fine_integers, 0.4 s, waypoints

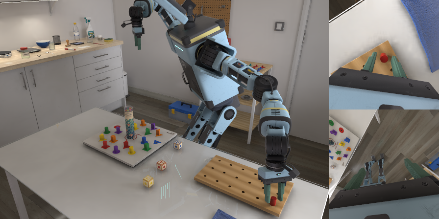R 361 -237 425, 0 0 -100, 0 -100 0, 110. L 39 866 48, 3 23 -97, 100 -5 2, 42. Base. Camera 615 1527 778, -21 -88 -42, -97 24 -1
36091,-23705,42528,-31403,-16,-37,11000,3917,86636,4807,-21607,-20532,-2738,4162,0,0,0

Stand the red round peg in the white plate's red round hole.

36091,-23719,42531,-31402,-14,-39,11000,3923,86640,4204,-21604,-20528,-2752,4162,9,-10,4
